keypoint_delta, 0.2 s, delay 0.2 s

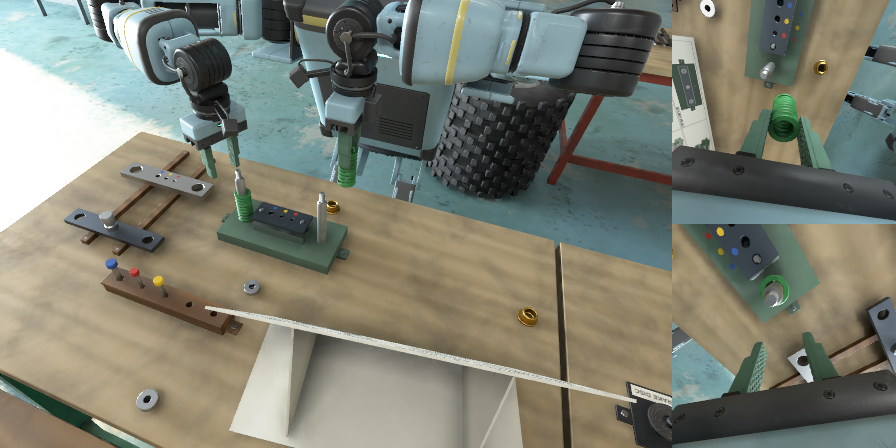R -213 485 642, -1 100 0, -68 -1 -73, 45. L 36 391 564, 0 100 0, 35 0 94, 33. Base. Camera 617, 3 71 71, 100 -4 0

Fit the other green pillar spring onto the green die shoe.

R500500500500499499500499499 L457494477497500491503500508 B500500500
